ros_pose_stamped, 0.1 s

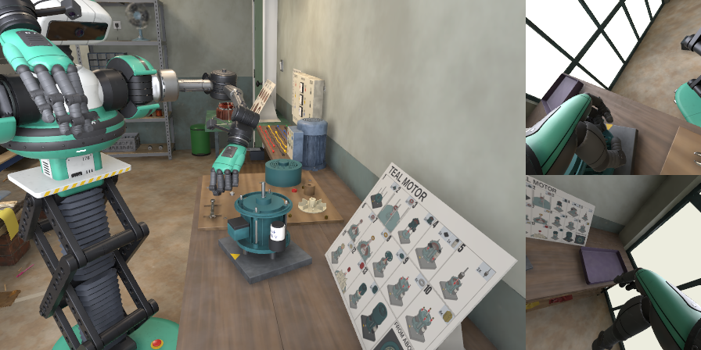R 461 -212 424, 0 0 -100, 100 0 0, 96, tips 15 -12 123, 21 106 124, 4 106 125, -13 107 122, -28 104 102. L 419 186 149, -1 0 -100, -22 98 0, 15, tips 17 -24 106, 18 -66 107, 6 -43 74, -10 -40 66, -21 -39 59. Base. Camera 1041 -469 539, -56 75 -35, 80 60 0
right_pose: {position: {x: 0.4614, y: -0.2123, z: 0.4241}, orientation: {x: -0.708, y: -0.707, z: 0.001, w: 0.001}}
right_gripper: {position: 0.0960}
right_thumb: {thumb_x: 0.0150, thumb_y: -0.0120, thumb_z: 0.1231}
right_index: {index_x: 0.0211, index_y: 0.1056, index_z: 0.1242}
right_middle: {middle_x: 0.0040, middle_y: 0.1063, middle_z: 0.1253}
right_ring: {ring_x: -0.0125, ring_y: 0.1067, ring_z: 0.1216}
right_little: {little_x: -0.0281, little_y: 0.1044, little_z: 0.1022}
left_pose: {position: {x: 0.4192, y: 0.1864, z: 0.1486}, orientation: {x: 0.109, y: -0.994, z: 0.000, w: 0.006}}
left_gripper: {position: 0.0154}
left_thumb: {thumb_x: 0.0168, thumb_y: -0.0241, thumb_z: 0.1061}
left_index: {index_x: 0.0177, index_y: -0.0657, index_z: 0.1072}
left_middle: {middle_x: 0.0061, middle_y: -0.0431, middle_z: 0.0739}
left_ring: {ring_x: -0.0097, ring_y: -0.0401, ring_z: 0.0660}
left_little: {little_x: -0.0210, little_y: -0.0389, little_z: 0.0591}
base: {forward: 0.0000, left: 0.0000, turn_left: 0.000}

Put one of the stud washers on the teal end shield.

right_pose: {position: {x: 0.4611, y: -0.2123, z: 0.4242}, orientation: {x: -0.708, y: -0.707, z: 0.000, w: 0.001}}
left_pose: {position: {x: 0.3968, y: 0.1987, z: 0.1313}, orientation: {x: 0.113, y: -0.994, z: 0.000, w: 0.006}}
left_gripper: {position: 0.0117}
left_thumb: {thumb_x: 0.0178, thumb_y: -0.0277, thumb_z: 0.1069}
left_index: {index_x: 0.0170, index_y: -0.0650, index_z: 0.1073}
left_middle: {middle_x: 0.0061, middle_y: -0.0437, middle_z: 0.0749}
left_ring: {ring_x: -0.0097, ring_y: -0.0402, ring_z: 0.0668}
left_little: {little_x: -0.0215, little_y: -0.0390, little_z: 0.0598}
